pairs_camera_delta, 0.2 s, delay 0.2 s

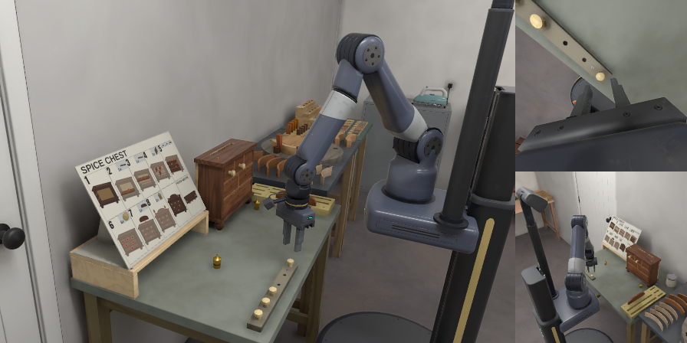R 99 206 1172, -6 94 35, -61 -31 73, 37. Base. Camera 685, 5 -94 -35

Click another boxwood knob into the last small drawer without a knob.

position x=+0 y=+11 z=+2 rotation rx=+0.0 ry=-0.3 rz=-0.7 | base forward=+0 left=+0 turn_left=+0.0
